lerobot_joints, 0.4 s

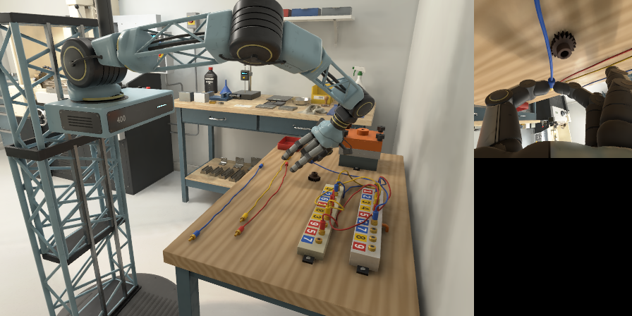R joints 8 79 59 78 142 -72 -5, 648 363 934, -50 16 -85, -55 -82 16, 5, tips 0 -18 158, 30 103 173, 0 10 161, -30 96 176. Torso joints 650. Base. Camera 775 -762 1350, -32 88 -35, 94 34 0
{"j1.pos": 8.0, "j2.pos": 78.6, "j3.pos": 58.9, "j4.pos": 78.1, "j5.pos": 142.4, "j6.pos": -72.0, "j7.pos": -4.6, "grip.pos": 3, "thumb_x.pos": 0.0, "thumb_y.pos": -17.9, "thumb_z.pos": 157.8, "index_x.pos": 30.3, "index_y.pos": 103.5, "index_z.pos": 172.5, "middle_x.pos": 0.0, "middle_y.pos": 10.4, "middle_z.pos": 161.0, "ring_x.pos": -30.3, "ring_y.pos": 96.1, "ring_z.pos": 175.5, "t1.pos": 650.2, "forward.pos": 0.0, "left.pos": 0.0, "turn_left.pos": 0.0}

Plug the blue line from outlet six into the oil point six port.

{"j1.pos": 9.2, "j2.pos": 69.0, "j3.pos": 57.6, "j4.pos": 86.4, "j5.pos": 139.0, "j6.pos": -66.6, "j7.pos": 5.0, "grip.pos": 0, "thumb_x.pos": 0.0, "thumb_y.pos": -6.9, "thumb_z.pos": 151.8, "index_x.pos": 30.3, "index_y.pos": 96.9, "index_z.pos": 175.7, "middle_x.pos": 0.0, "middle_y.pos": -5.6, "middle_z.pos": 151.0, "ring_x.pos": -30.3, "ring_y.pos": 94.3, "ring_z.pos": 176.6, "t1.pos": 650.3, "forward.pos": 0.0, "left.pos": 0.0, "turn_left.pos": 0.0}
